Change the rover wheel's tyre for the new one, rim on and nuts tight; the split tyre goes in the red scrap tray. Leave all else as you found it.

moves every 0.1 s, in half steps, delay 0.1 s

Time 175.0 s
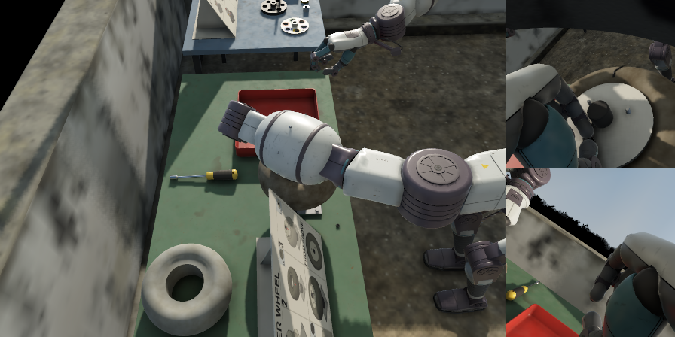C553 R543695492445582487420443481005t524540633i527577635m509554593e672637585 L514717420509599490427500431000t524456633i527431635m509445592e576650349

L498500498500460500500i501505498m500500497
L496502496500426500500t500494498i501506498e518500400
L496502492500410500500t501493497m500500498
L498502492502404500500e535488371
L498502492504406502500t501492496i501507496m500500498e539478379
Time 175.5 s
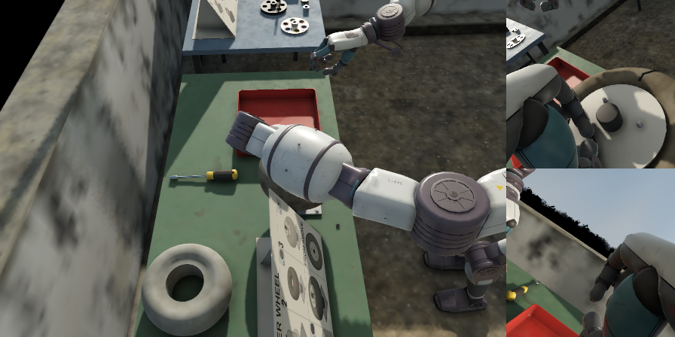C553 R543695492445582487420443481005t524540633i527577635m509554593e672637585 L514717420513599493458499409000t524455634i528431636m509445588e579649332

L500502492502412502500e538466399
L502500494502422502500t501491496i501508496m500500498e532458423
L502500496504434502500
L502500496504440502500t501490495i502509495e519440464
L502502496502444502500
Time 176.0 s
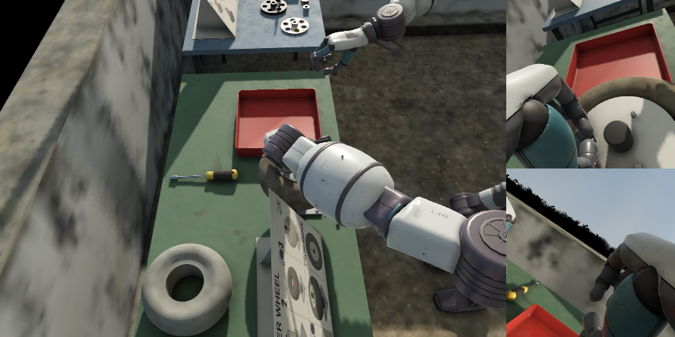C553 R543695492445582487420443481005t524540633i527577635m509554593e672637585 L513717419513599505542499409000t524455634i527431636m509445586e588640309

L502500498500450502500t501488494i502510494m500500499
L502500498500454500500e504426508
L502500498500456500500e502442512
L502500498500460502500t502487493i502512494m500500498e502482502
L500500500500476502500
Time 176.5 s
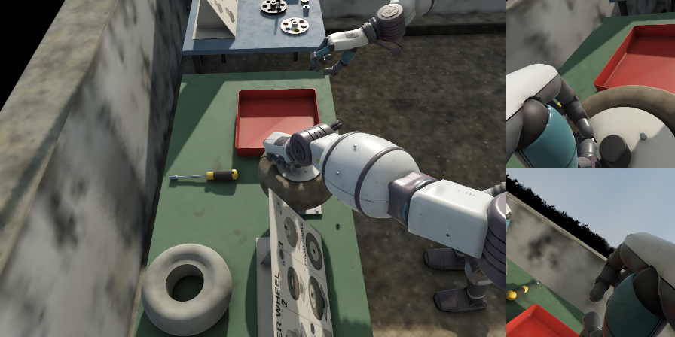C553 R543695492445582487420443481005t524540633i527577635m509554593e672638585 L514717418509599511579499438000t524455634i527431636m509445585e590622308

Lt502486492i502512493
L500502500498498500500t503485492i503513492m500500499
Lt502487493i502511494m500499497
Lt502489494i502509495
Lt501493497i501506497m500500498
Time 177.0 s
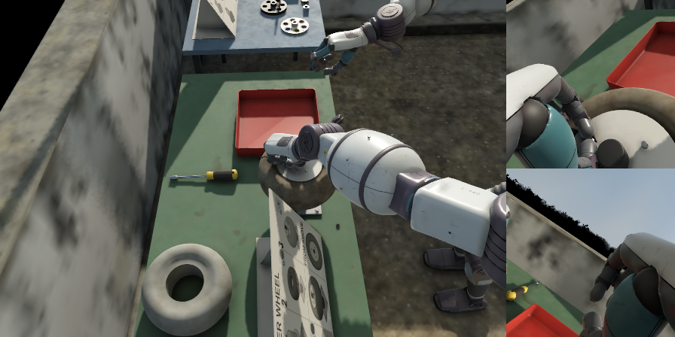C553 R543695492445582487420443481005t524540633i527577635m509554593e672638585 L514717418507599512585500448000t524455634i528431636m509445582e590621307

Lt500498499i501502499m500501501
L502500500500502500500t500501500i500499500m500501502
hold
L500502502500506500500t500502500i500499500
L500502502500522500500t500502500i500498500
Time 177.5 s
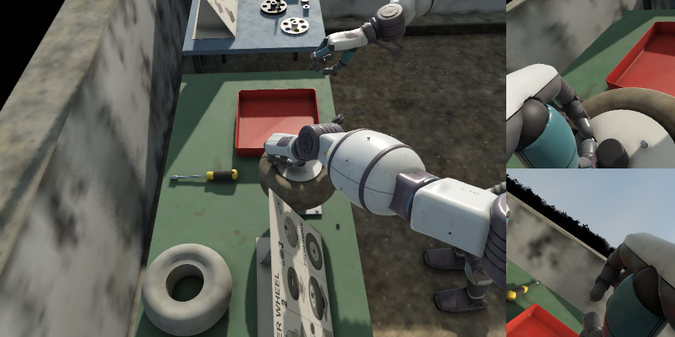C553 R543695492445582487420443481005t524540633i527577635m509554593e672638585 L514717418507599512585500447000t525455634i528430636m509445582e590622307

L498500502500538500500t500503500i500496500
L496500500500546500500i500497500e500566486
L496500500502548498500t500501500m500500505e500592486
L498502500502550498500t500499500i499499500m500500507
L498502502500556500500m500500507
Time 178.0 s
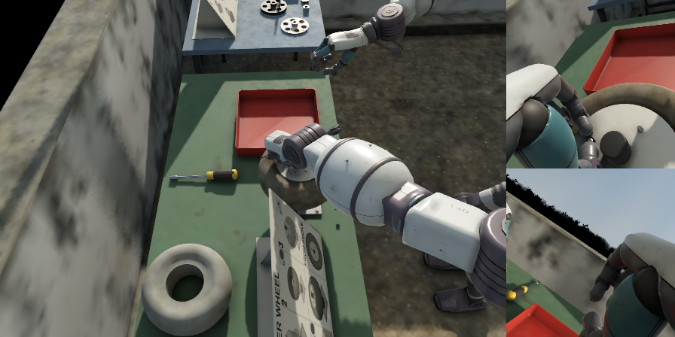C553 R543695492445582487420443481005t524540633i527577635m509554593e672637585 L514717419511599508562500422002t524459634i528426636m509445583e589634305

L498500504500560500500m500500506
L498502504500566498500t500500499
L500502506500576498500
L500502506500586498500m500500501e462530597
L502502508498594498500
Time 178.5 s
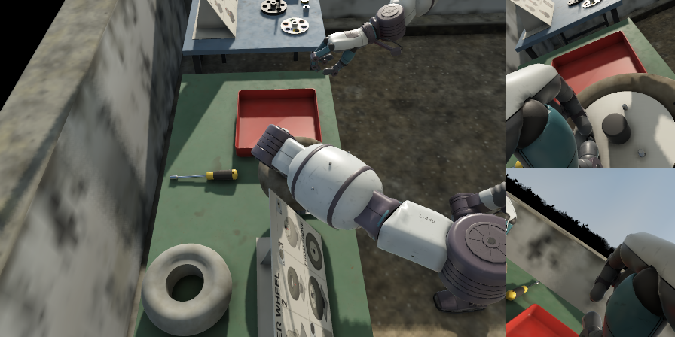C553 R543695492445582487420443481005t524540633i527577635m509554593e672637585 L514717419513599501507500400001t525458633i527426636m509446592e585650316

L502500508498600498500e459504641
L504502508496604498500e468494651
L504500506496594500500e475490637
L504498504496556498500
hold
